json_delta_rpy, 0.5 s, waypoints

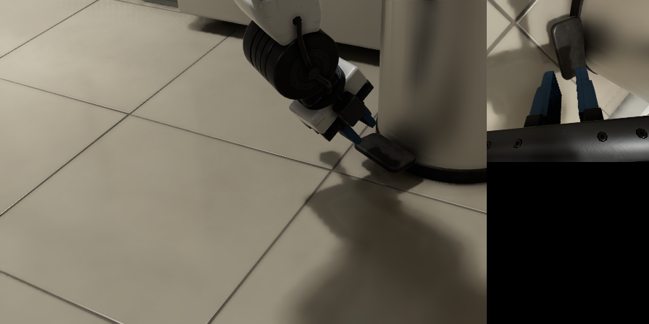R 501 -827 109, 20 -54 -82, 28 -77 57, 20. Camera -319 -507 684, 80 -15 -58, -24 -97 -8

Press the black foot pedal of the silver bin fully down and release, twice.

{"arm": {"position": {"x": -16.0, "y": 44.9, "z": 44.9}, "rotation": {"roll": -0.1, "pitch": 0.0, "yaw": 0.1}, "grip": 1.00}}
